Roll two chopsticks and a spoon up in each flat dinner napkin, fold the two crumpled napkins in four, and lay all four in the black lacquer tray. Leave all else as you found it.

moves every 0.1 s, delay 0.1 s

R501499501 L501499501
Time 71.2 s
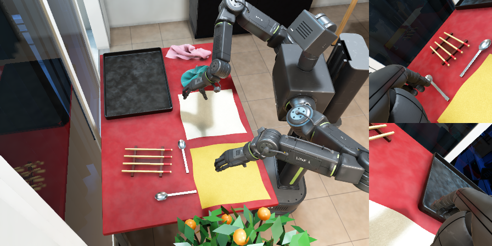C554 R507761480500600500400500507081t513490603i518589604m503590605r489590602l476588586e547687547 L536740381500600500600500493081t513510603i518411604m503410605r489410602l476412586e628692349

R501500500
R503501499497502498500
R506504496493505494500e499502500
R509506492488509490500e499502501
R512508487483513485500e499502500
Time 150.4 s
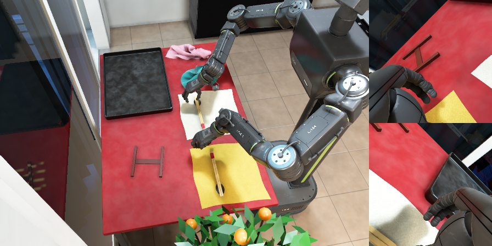C554 R503775492500600500401500484036t513515605i520564606m505564606r491534555l482533550e561709560 L512772428500600500599500516036t512485604i519436605m505436605r492466555l482467550e570705368

R483503520 L482505546
R485507516 L485507542
R487510513 L487508538e485507540
R491513508 L489510534
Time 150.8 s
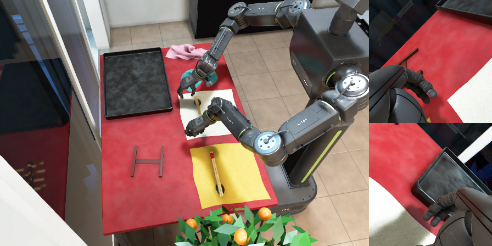C554 R497777498500600500401500485036t513515605i520564606m505564606r491534555l482533550e561708561 L506775443500600500599500516036t512485604i519436605m505436605r492466555l482467550e564709382

R495515505 L490511529
R498515502 L493515521
R500513500e498504495 L496517513
R501511499 L499518506
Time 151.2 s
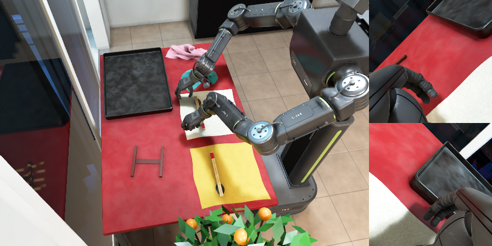C554 R495782500500600500401500485036t513515605i520564606m505564606r491534555l482533550e561710560 L503780452500600500599500516036t512485604i519436605m505436605r492466555l482467550e562712392

R501509499 L501517502
R501507499 L501513500
R501505499 L501510499500500500500
R501503499
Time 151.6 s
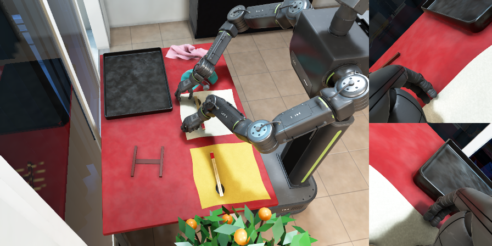C554 R495785499500600500401500485036t513515605i520564606m505564606r491534555l482533550e561711559 L503785452500600500599500516036t512485604i519436605m505436605r492466555l482467550e563714395

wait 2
Rm500501500
Ri500501499
hold
Rm500501500 L501499498
Rt500499499
hold
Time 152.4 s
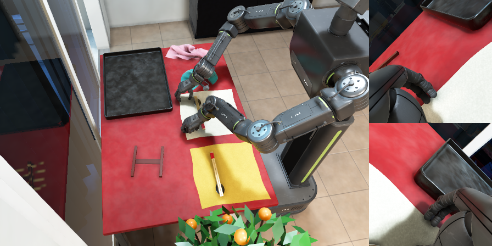C554 R495786499500600500401500485036t513515605i520564605m505564605r491534555l482533550e561711558 L503786452500600500599500516036t512485604i519436605m505436605r492466555l482467550e563714395

Ri500500501
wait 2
R501501500 L501500500
L501501500
hold
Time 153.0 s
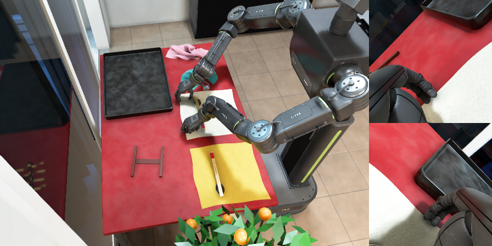C554 R495786499500600500401500485037t513514604i520564606m505564605r491534555l482533550e561711558 L503786452500600500599500516036t512485604i519436605m505436605r492466555l482467550e563715395

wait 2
Ri499500499 Li501500500m501499500
Rt500502500i500496499m500497500 Lt500497500i501502500m501502500
Rt500504500i500495500m500495500 Lt500495500i500505500m500505500
hold
Rt500504500i500496500m500496500 Lt500496500i500505500m500505500
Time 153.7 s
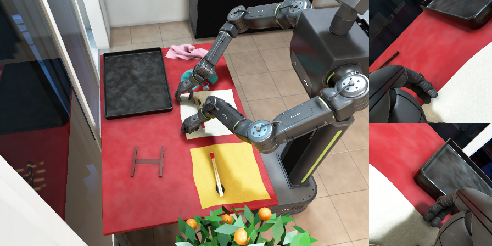C554 R495786500500600500401500485032t513516604i520561605m505561605r491534555l482533550e561711558 L503786452500600500599500516031t512482604i520439605m505439605r492466555l482467550e564715395

Ri500495500m500496500 Lt500496500i500505500m500505500
Rt500503500i500495500m500496500 Li500505500m500505500
Rt500503500i500496500m500496500 Lt500496500i500505500m500505500
Rt500503500i500496500m500496500 Lt500496500i500505500m500505500
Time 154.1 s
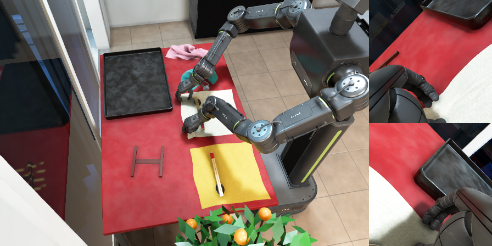C554 R495786500500600500401500485024t513520604i520556605m505556605r491534555l482533550e561711558 L503786452500600500599500516021t513479604i520444605m505445605r492466555l482467550e564715395

Rt500503500i500496500m500496500 Lt500496500i500505500m500505500
Rt500504500i500496500m500496500 Lt500495500i500506500m500505500
Ri500496500m500496500 Lt500495500i500506500m500505500
Rt500504500i500495500m500495500 Lt500495500i500507500m500505500
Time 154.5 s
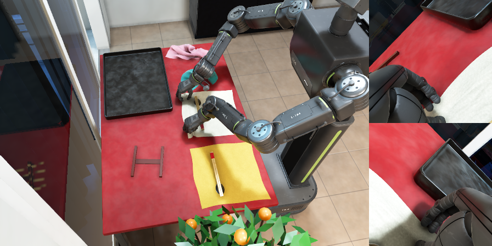C554 R495786500500600500401500485016t513523604i520552605m505551605r491534555l482533550e561711558 L503786452500600500599500516012t513475605i520449606m505451605r492466555l482467550e563715395

Rt500504500i500495500m500495500 Lt500494500i500507500m500505500
Rt500505500i500494500m500495500 Lt500494500i499507499m500505500
Rt500505500i499494500m500495500 Lt500494500i499508498m500505500
Rt500506500i499493499m500495500 Lt500493499m500506499
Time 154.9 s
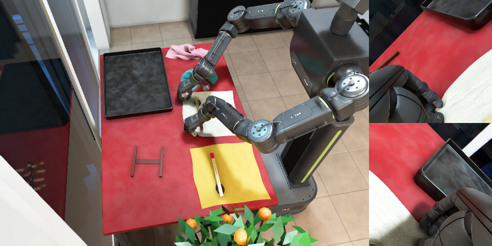C554 R495785500500600500401500485008t513526605i521547606m505545605r491534555l482533550e561711558 L503786452500600500599500516002t513471605i520456606m505456606r492466555l482467550e563715395

Rt500506500i499492498m500495500 L501501499t500495499i499503499m500502499
Rt500507500i500493498m500495500 Lt500489497i498504499m499505498
Rt500507500m500496500 Lt501484495i498506498m499507497r500500498l500500498
Rt500507500 Lt501484494m499508496l501500498
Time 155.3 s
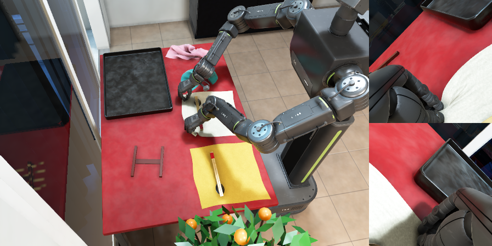C554 R495785500500600500401500485000t513531605i520540605m505540606r491534555l482533550e561711558 L503785452500600500599500516000t513470606i520459605m505457606r492466555l482467550e563715395

Rt500509499 Lt501484495r500500497
Rt500508498i499499500m500498499 Li498506498l501500498
Rt501513496i498496498m499496497r500500499l500500499 Lr500500498
Rt501517494i497493497m499494496r500500497l501500498 Lr500500498l500500498
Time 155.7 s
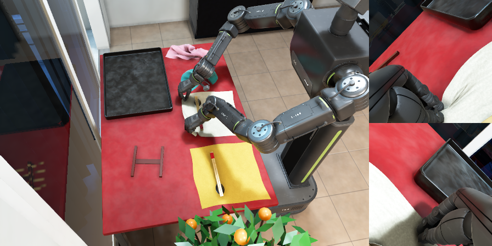C554 R495785500500600500401500485000t513534606i521540605m505539606r491534555l482533550e561711558 L503785452500600500599500516000t513470606i520460605m506458606r492466552l483467547e563715395

Rt501516495m499494497 Lr500500498l500500498
Rl501501498 Lr500500498
Rr500500498l501500498 Lr500500498l500499498
Rr500500498l500500498
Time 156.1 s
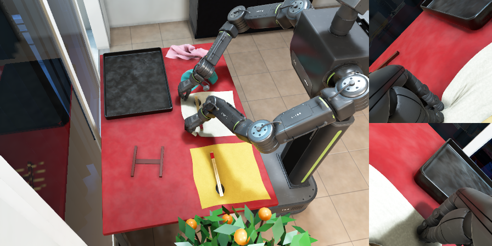C554 R495785500500600500401500485000t513536606i521539604m504537605r491534552l483533547e561711558 L503785452500600500599500516000t513470606i521460605m506458606r492467549l482467545e563715395

Rr500500498l500500498 Lr499499498
Rr500500498l500500498 Ll500499499
Rr500500498
Rr500501498l500501498 Lr500499499
Rr500501498
Lr500499500
Rr500501499l500501499 Lr500499500
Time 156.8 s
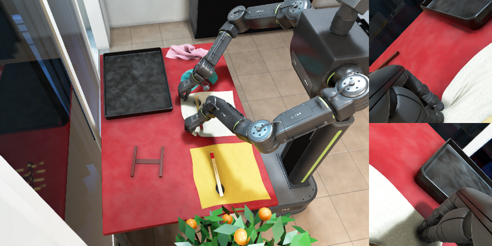C554 R495785500500600500401500485000t513536606i521539604m504537605r492536547l482535543e561711558 L503785452500600500599500516000t513470606i521460605m506458606r492464547l482465543e563715395

Rr500501499
hold
Rr500501499
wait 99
R501498499
R501496499
R501494499
R501493500
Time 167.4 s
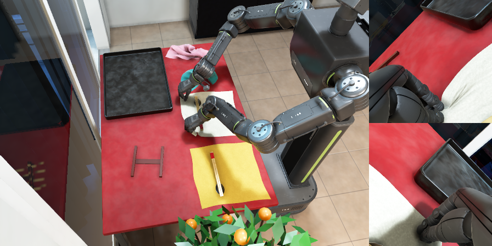C554 R495785499500600500401500485000t513536606i521539604m504537605r492536547l482535543e561711559 L503785452500600500599500516000t513470606i521460605m506458606r492464547l482465543e563715395

hold
hold
Rt500501499i499503501m501504500r500499503l501499502
R500499499r500498505l501498504
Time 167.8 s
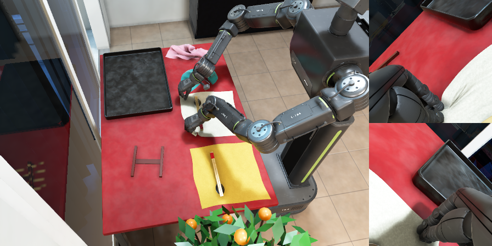C554 R496784500500600500401500485000t513536606i521539604m504538605r492536547l482535543e561711559 L503785452500600500599500516000t513470606i521460605m506458606r492464547l482465543e563715395

Rr500498506l501498505
Rt500501499i500501500m500502500r500499505l500499504
Rt500502499m500501500l500500503
Rt500503499
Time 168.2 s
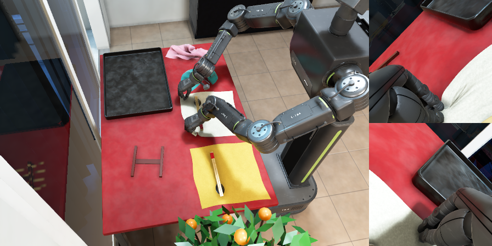C554 R495784500500600500401500485000t513535605i520541605m505541605r492534554l482533548e561710559 L503785452500600500599500516000t513470606i521460605m506458606r492464547l482465543e563714395

R501499498t501504498i501500500m500499500
hold
hold
Rt500505499r500500499l500500499
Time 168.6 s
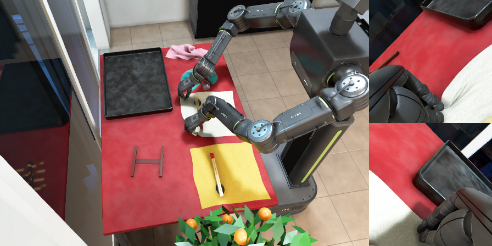C554 R495783499500600500401500485000t513535604i521540605m505541605r492534554l482533549e561711559 L503785452500600500599500516000t513470606i521460605m506458606r492464547l482465543e563714395

Ri499500500
hold
Rt500503499i500501500
hold
Rr500500501l500500501
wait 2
R502499503t500502499i501503501m500502500
R504499507t500491501i503513503m500512502
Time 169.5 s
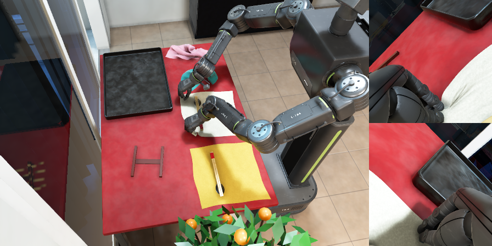C554 R496783499500600500401500485000t513535605i520541605m505541605r492534555l482533549e561711559 L503785452500600500599500516000t513470606i521460605m506458606r492464547l482465543e563714395

R505499510t500478500i502525502m500521502r500500501
R506499510t500474499i501529500m500522500l501500501
R505498508t500481499i500519498m500519499
R504498506i498510498
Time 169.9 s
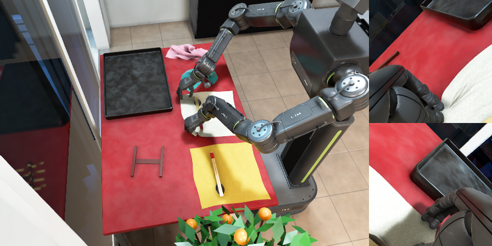C554 R497783503500600500401500485043t513511605i522568607m505565606r492534555l482533550e563709562 L503785452500600500599500516000t513470606i521460605m506458606r492464547l482465543e563714395

Rt500497500i498502499
R502500501
hold
hold
hold
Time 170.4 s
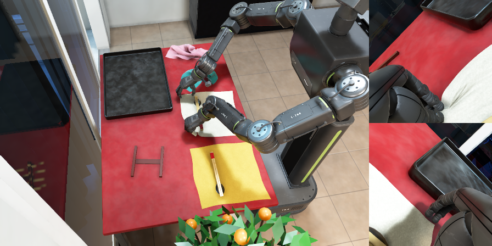C554 R498783504500600500401500485050t513508605i520570606m505571606r492534556l483533550e563709563 L503785452500600500599500516000t513470606i521460605m506458606r492464547l482465543e563714395

R501500500t500503500i500498500m500497500
R501502500t500505500m500498499
R501504500t500502500
R501504499m500499500
R501504499
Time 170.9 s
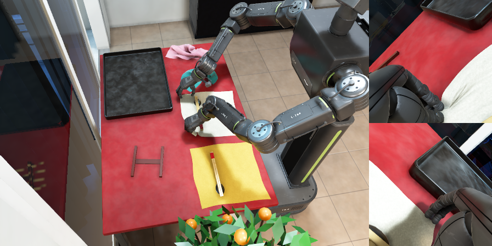C554 R498784504500600500401500485045t513511605i520568606m505569605r492534556l483533550e564710562 L503785452500600500599500516000t513470606i521460605m506458606r492464547l482465543e563714395

R501503499
R501502500
R501502500
hold
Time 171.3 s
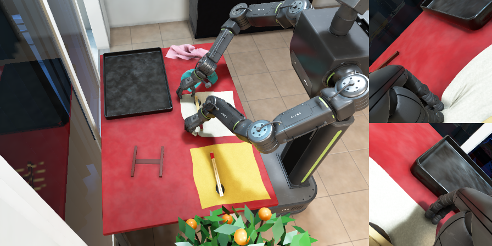C554 R498785504500600500401500485045t513511605i520568606m505568605r492534556l483533550e564710562 L503785452500600500599500516000t513470606i521460605m506458606r492464547l482465543e563714395

hold
Rt500502500i500497500m500497500
Rt500505500i500495500m500495500
Rm500495500
Rt500504500i500495500m500495500
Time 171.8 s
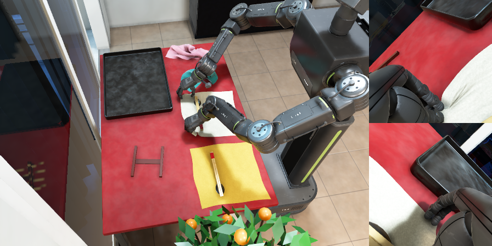C554 R498786504500600500401500485038t513514605i520565606m505564605r492534556l483533550e564710562 L503785452500600500599500516000t513470606i521460605m506458606r492464547l482465543e563715395

Rt500504500i500494500m500495500
Rt500504500i500494500m500495500
Rt500505500i500494500m500495500
Rt500505500i500494500m500495500
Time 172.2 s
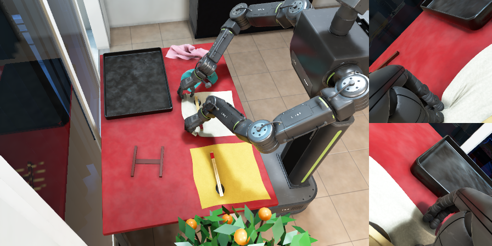C554 R498785504500600500401500485028t513518605i520559606m505558605r492534556l483533550e564710562 L503785452500600500599500516000t513470606i521460605m506458606r492464547l482465543e563715395

Rt500505500i500494500m500495500
Rt500505500i500494500m500495500
Rt500505500i500494500m500495500
Rt500506500i500494500m500495500
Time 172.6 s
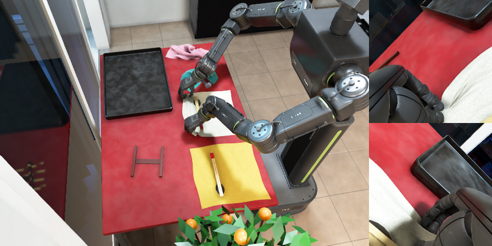C554 R498785504500600500401500485016t513523605i520552606m505551605r492534556l483533550e564710562 L503785452500600500599500516000t513470606i521460605m506458606r492464547l482465543e563715395

Rt500506500i500493500m500495500
Rt500506500i499493500m500495500
Rt500507499i499493499m500495500
Rt500507499i500492498m500495500
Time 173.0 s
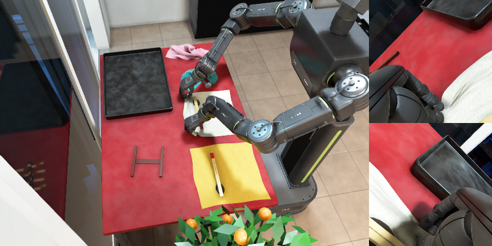C554 R498785504500600500401500485003t513530605i520544606m505545605r492534556l483533550e564710562 L503785452500600500599500516000t513470606i521460605m506458606r492464547l482465543e563715395

Rt500506500m500495500
Rt500506500m500495500
Rt500505499i498497499m500498499
Rt501512496i497494497m500494497r500500499l500500499
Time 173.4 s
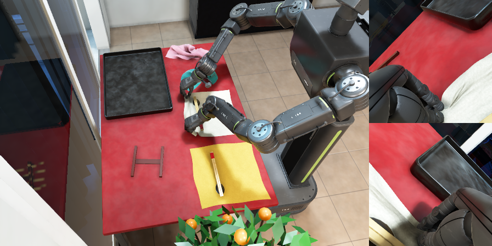C554 R498785504500600500401500485000t513531606i521541605m505542606r492534556l483533550e564710562 L503785452500600500599500516000t513470606i521460605m506457606r492464547l482465543e563715395

Rt501516494i496492497m499492496r500500497l500500498
Ri497492497
Rl500500498
Rr500500498l501500498
Rr500500498
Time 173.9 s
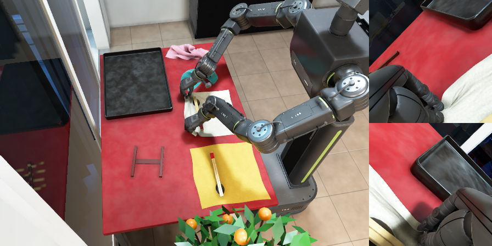C554 R498785504500600500401500485000t512531605i521540605m505541606r492534552l483533547e564710562 L503785452500600500599500516000t513470606i521460605m506458606r492464547l482465543e563715395

Rr500500498l500500498
Rr500500498l500500498
Rr500500498
Rr500500498l500500498
Rr500501498
Rl500501499
hold
R501500499r499501499 L501501499
R501496499500500502500l500501499 L502496499500500502500
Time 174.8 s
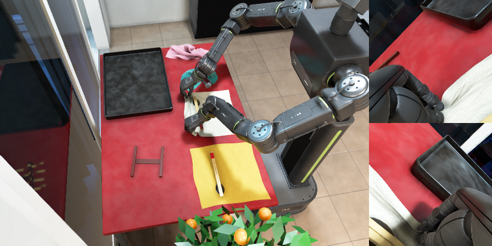C554 R498785504500600500401500485000t512531605i521540605m505541606r492535548l482534544e564710562 L503785452500600500599500516000t513470606i521460605m506458606r492464547l482465543e563715395

R502491500499500504500 L503491499500500504500
R504487500499500507500r500501499 L504486499499500506500e498495494
R507485501499500509500 L506484500499500507500t501484495
R508486501499500510500 L508485500498500509500
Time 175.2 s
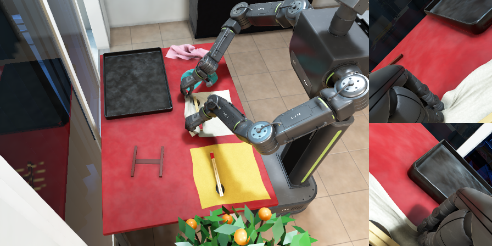C554 R498782504494600499401493485000t512531605i521540605m505541606r491536547l482535543e566710565 L503782452494600499599506516000t513469606i521460605m506458606r492464547l482465543e563713392

R509488501498500511500 L510488501498500510500
R509491501498500511500 L511490501498500511500
R510493501498500511500 L513492502498500512500
R511493501498500511500e511501508 L514494501498500512500
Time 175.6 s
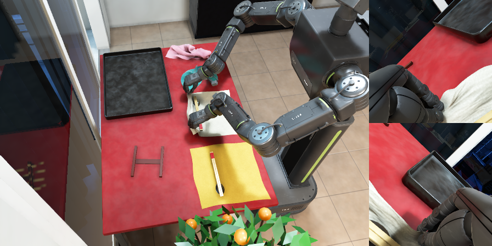C554 R501779505481598497403481485000t512531605i521540605m505541606r492536547l482535543e571710568 L506778453482598497597518515000t513469606i521460605m506458606r492464547l482465543e564714390

R511494501498500511500 L514495501498500512500
R512496501498499511500 L514496501498500511500
R512498501498500511500 L516497507499501511500e508512502
R513499502498500511500 L519496523503504511500e538547507
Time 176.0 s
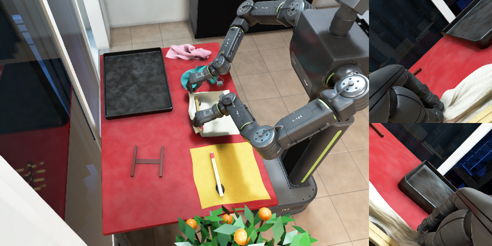C554 R504777505468595495406468485000t512531605i521540605m505541606r492536547l482535543e575711570 L511776453469595495594532515000t513469606i521460605m506458606r492464547l482465543e566717390

R513500501498500511500 L516497512501502511500e577578512
R513500501499500511500 L515502494497498511500i498504498m499508496e586577512
R514501501499500510500 L514505481494496512500e567550508
R513502501499500509500 L514505488495497511500e538524505
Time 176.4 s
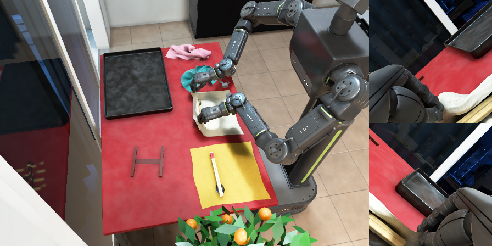C554 R508777506456590493411456486000t512531605i521540605m505541606r492536547l482535543e579713571 L516776455457590494589543514000t513468606i520462604m507458606r492464547l482465543e590739393

R510503501498500507500 L512504497498499509500e522513504
R507502501 L508502500e513507503
hold
R503499499500500501500
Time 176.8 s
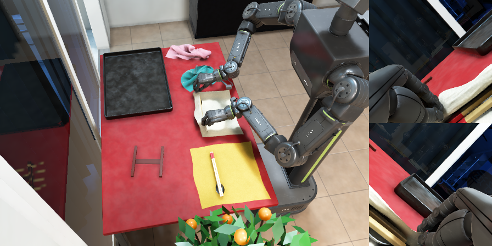C554 R510778506451587492414450487000t512531605i521540605m505541606r492536547l482535543e582714572 L518777455451587492586550514000t513468606i519462604m507458606r492464547l482465543e596742394

hold
hold
hold
R504500500 L505501500
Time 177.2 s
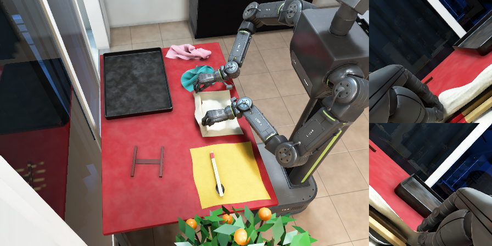C554 R511778506450587492414450487000t512531605i521540605m505541606r492536547l482535543e582714572 L518777454451587492585550514000t513468606i519462604m507458606r492464547l482465543e596743394

R508501501 L509502501e509505502
R511503501 L512504501e514507504
R512504502 L513504501e516508505
R512505501500500499500 L512505501500500500500e515507505
